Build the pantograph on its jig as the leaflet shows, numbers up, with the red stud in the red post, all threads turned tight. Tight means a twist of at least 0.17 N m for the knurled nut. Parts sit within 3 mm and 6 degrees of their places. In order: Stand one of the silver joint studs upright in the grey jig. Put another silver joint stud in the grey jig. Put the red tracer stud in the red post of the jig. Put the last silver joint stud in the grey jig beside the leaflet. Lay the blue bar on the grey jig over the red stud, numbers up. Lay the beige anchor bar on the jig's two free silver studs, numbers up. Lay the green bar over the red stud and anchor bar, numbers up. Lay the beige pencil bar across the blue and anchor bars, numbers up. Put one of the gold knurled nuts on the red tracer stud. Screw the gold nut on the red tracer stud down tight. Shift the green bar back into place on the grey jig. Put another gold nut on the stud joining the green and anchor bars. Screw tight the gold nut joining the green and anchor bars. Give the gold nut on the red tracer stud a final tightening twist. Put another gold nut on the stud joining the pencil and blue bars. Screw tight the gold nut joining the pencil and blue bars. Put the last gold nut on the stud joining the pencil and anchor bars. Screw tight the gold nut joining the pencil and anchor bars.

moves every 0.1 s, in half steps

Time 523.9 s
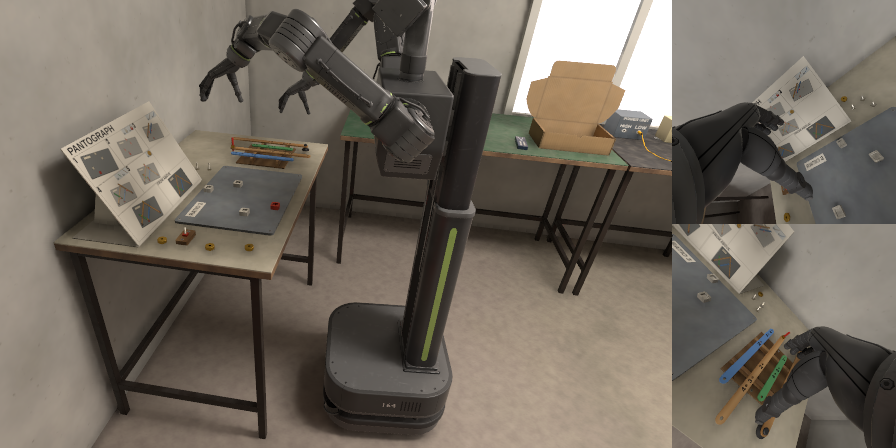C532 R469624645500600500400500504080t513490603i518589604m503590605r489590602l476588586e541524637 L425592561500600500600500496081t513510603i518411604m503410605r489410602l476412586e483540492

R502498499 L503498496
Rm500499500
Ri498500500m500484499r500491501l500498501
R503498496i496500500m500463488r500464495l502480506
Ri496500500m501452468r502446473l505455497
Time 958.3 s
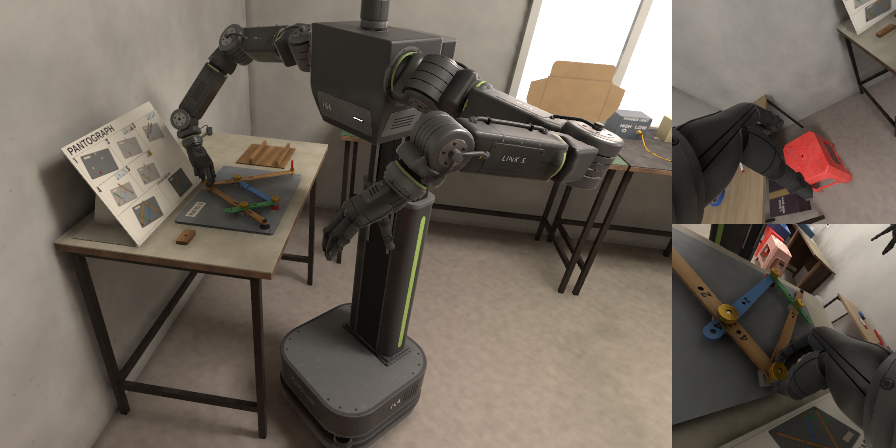C532 R404665574500600500564501423016t507526604i520555605m505555605r492534548l482534543e430564607 L515597391500600500599500516081t513510603i518411604m503410605r489410602l476412586e607566420

R505498504500452500500t500499500i500501500m500501500r500499501l500499501e480502477
R504498503500416500500t501499500i500502500m500502500
R501498502500388500500t502498500i500503500m500503500
R501498502502372499500t502498500i500504500m500503500
R500498500502364499500t501498500
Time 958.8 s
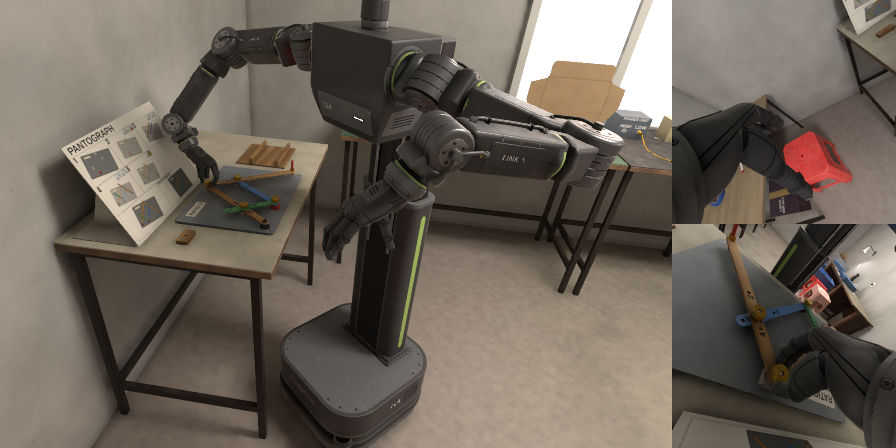C532 R404665575499600499595500470023t508522604i520558605m505558605r492533549l482534544e425566600 L515597391500600500599500516081t513510603i518411604m503410605r489410602l476412586e607565420

R500498500503362501500m500501500e472502456
R499498498503382501500
R499498498503422501500m500499500
hold
Rt502499500m500500501r500500503l500500502
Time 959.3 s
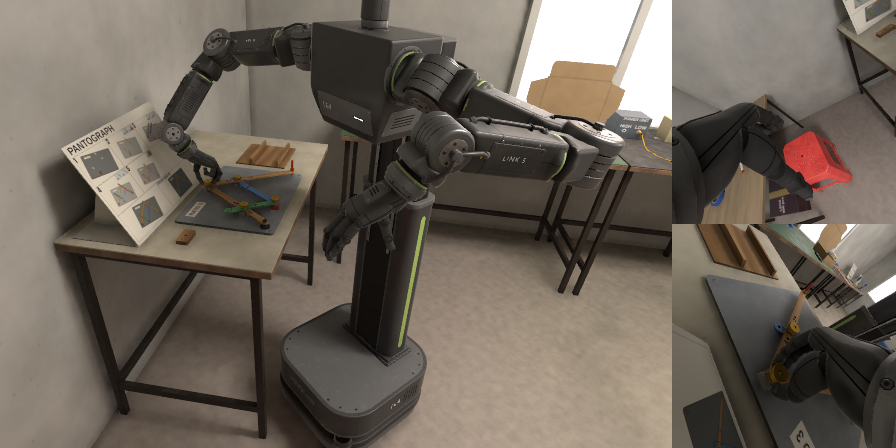C532 R404664574500600500592500540025t508521604i520559605m505558605r492533549l482534544e421566594 L515597391500600500599500516081t513510603i518411604m503410605r489410602l476412586e607565420

Rt503499500m500501500l500500503
R501500502500498500500t504499500m500501500r500499503
Rr499501503
Rr500501504l501499503
Rt501501501i500498500m500498500r500501503
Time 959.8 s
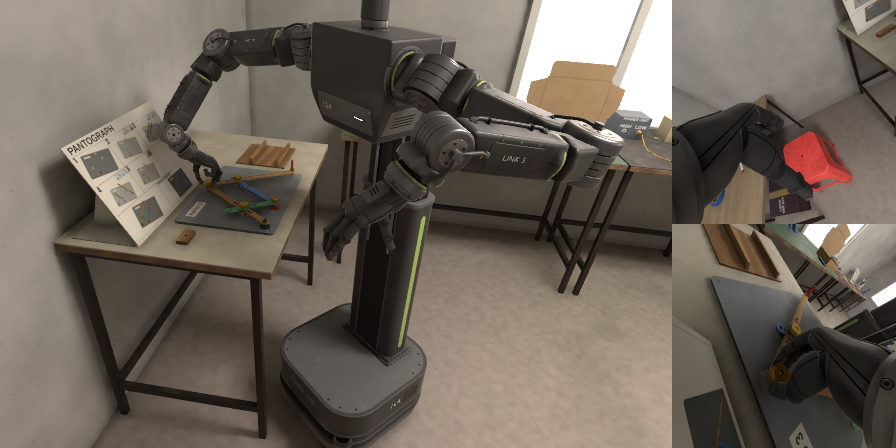C532 R404664575500600500591500542027t512520604i520560605m505559605r492534554l482533548e421566594 L515597391500600500599500516081t513510603i518411604m503410605r489410602l476412586e607565420

Rt501504501i500495500m500496500r500500502
Rm500496500
R503498501500502500500t500505500i500495500m500496500
Rt501505499i499498500m500499500
Rt501509498i499497499m500497499r500500498l500500498
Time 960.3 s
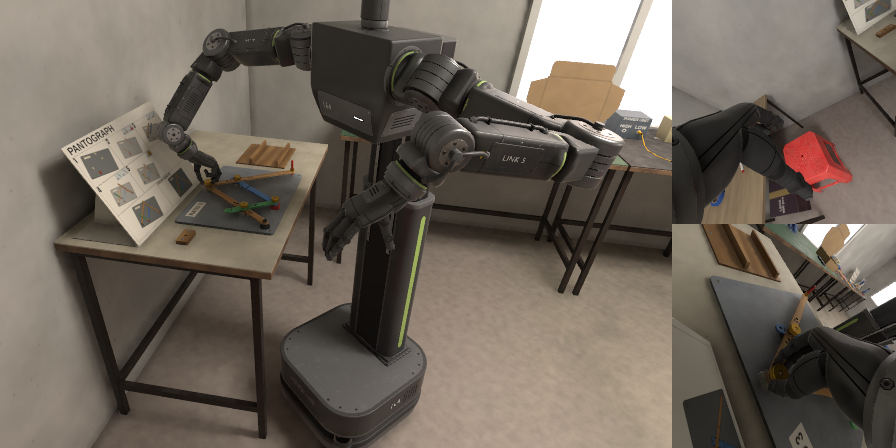C532 R404664575500600500591500541020t512522605i520554606m505555605r492534556l482533550e421566594 L515597391500600500599500516081t513510603i518411604m503410605r489410602l476412586e607565420

R500500500500502500500t501510497
R501500502500506500500t501510497i499497498m500496498r500500497l501500498
R501498502500510500500t501510497i499496499l501500498
R503498501500524500500t501512497i499494499m500494498r500500498
R503498501498538501500r500500498l500500498
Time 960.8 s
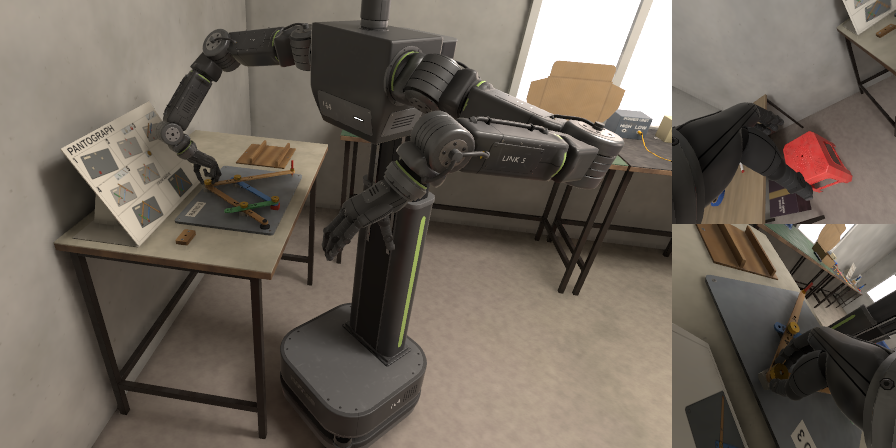C532 R404665574500600500593500537018t512524604i520555605m505555605r492533553l483533547e421566594 L515597391500600500599500516081t513510603i518411604m503410605r489410602l476412586e607565420

R503498501498556501500r500500498l500500498
R503498501500572500500t503513496i499494498r500500498
R503498501500584500500t505514496m499494498r500500498l500501498
R503498501500592500500t506515496r500500498
R503498501498592501500m499493498r500501498
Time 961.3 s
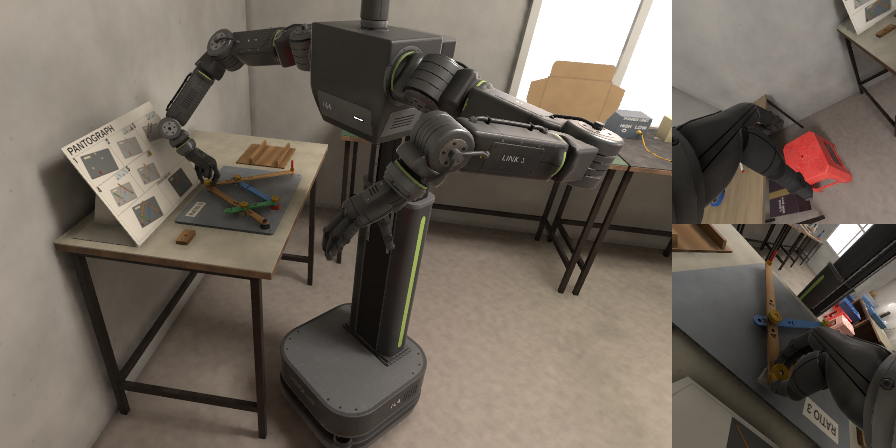C532 R404665575500600500600500493017t510524604i520553605m505555605r492533550l482533544e424566598 L515597391500600500599500516081t513510603i518411604m503410605r489410602l476412586e607565420

R502498499498590501500t506516496m500492497l500501499
R502498499498582501500
R502498499500572500500t508514496r500501499
R500498500498548501500t509513496m499493497l500501499
R500498500498526501500t510512497i499497499m499494498
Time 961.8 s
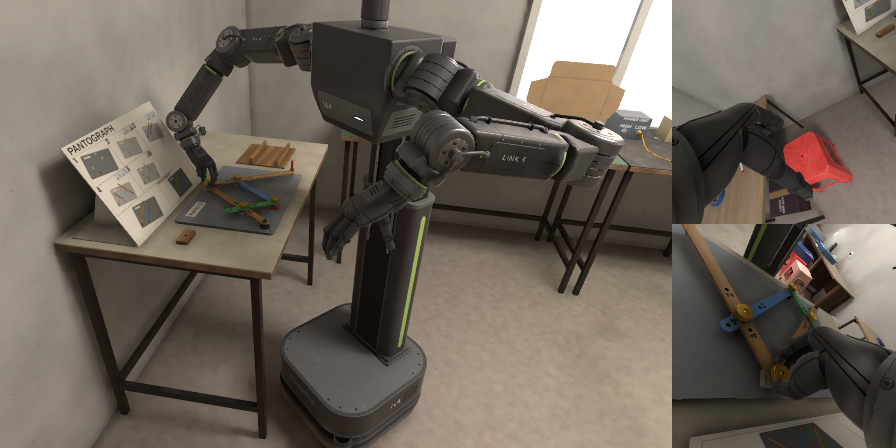C532 R404664574500600500578500437016t509525604i520553605m505554605r492535548l482535543e428565604 L515597391500600500599500516081t513510603i518411604m503410605r489410602l476412586e606565420

Rt509511497r499501499
R504498503500504500500i499494498
hold
Rt508511497r500501500
hold
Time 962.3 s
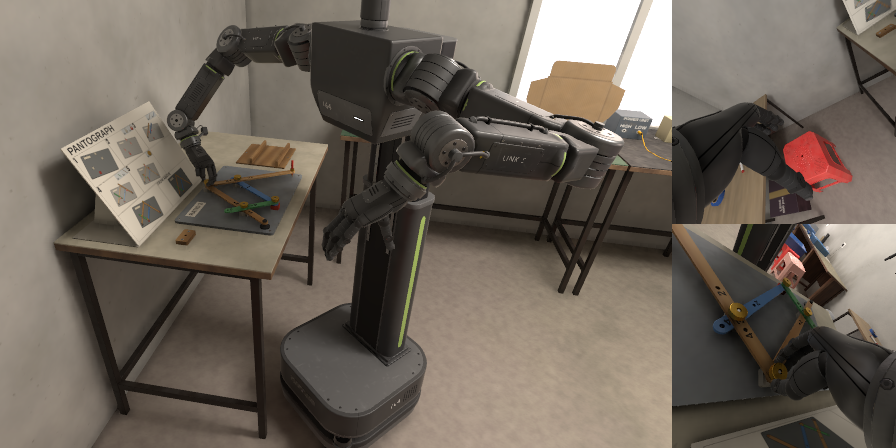C532 R404664574500600500575500434016t510525604i520554605m505553605r491536547l482535542e428564605 L515597391500600500599500516081t513510603i518411604m503410605r489410602l476412586e607565420

R504498503500492500500t505507498i499497499m500498499
R504498503500478500500t500501500i500499500m500499500r500499500
R502498504500472500500t500499500i500501500m500501500e487500484
R502498504500478500500t500499500i500502500m500502500
Rt501498500i500502500m500503500
